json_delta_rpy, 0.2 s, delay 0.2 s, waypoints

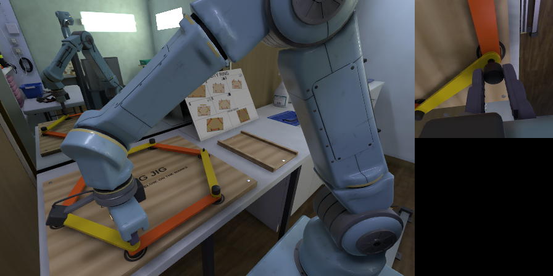R 334 363 74, 0 0 -100, -100 -1 0, 23. Base. Camera 25 400 399, 70 -56 -44, -63 -77 -3

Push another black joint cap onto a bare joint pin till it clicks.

{"arm": {"position": {"x": 0.3, "y": 1.0, "z": -17.3}, "grip": 0.00}, "base": {"forward": 0.0, "left": -0.2, "turn_left": 0.0}}
